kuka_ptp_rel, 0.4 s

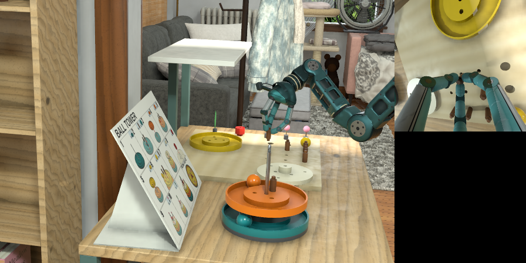R joints 33 29 103 61 -97 133, 546 -117 94, 30 27 -91, -67 -62 -40, 10, tips 0 -13 152, 11 6 152, -13 7 152. Torso joints 557. Base. Camera 431 1729 585, 18 -95 -27, -98 -20 3

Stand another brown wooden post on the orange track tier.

PTP_REL {A1 -10.97, A2 2.73, A3 0.09, A4 1.64, A5 -3.16, A6 2.68}
GRIP(0.0)
